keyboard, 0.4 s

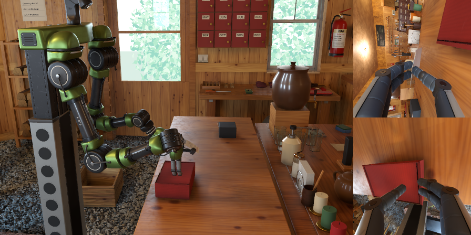R 1 683 1406, 8 95 30, -15 31 -94, 24, tips 0 -21 145, 12 20 146, -12 20 147. L 13 664 1700, 97 20 -14, -20 98 3, 0, tips 0 7 145, 12 -7 147, -12 -6 147. Base. Camera 1650, 0 30 95, 100 1 0

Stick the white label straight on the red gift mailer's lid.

L> a36 f4 s86
